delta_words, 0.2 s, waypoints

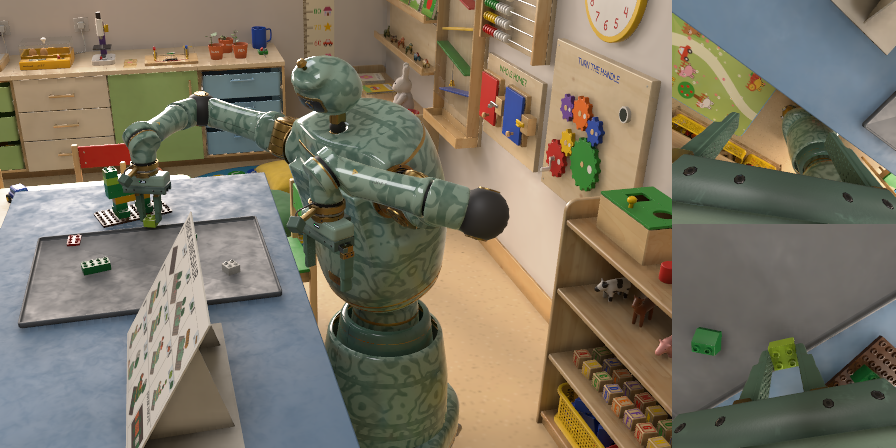R -480 839 1820, 0 100 0, -99 0 15, 31. L -19 729 1322, 0 100 0, -58 0 82, 110. Base. Camera 893, 0 43 90, 100 0 0

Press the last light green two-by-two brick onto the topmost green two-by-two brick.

R left 21 up 41 away 20 ccw 8 close 10 L right 0 B500500500
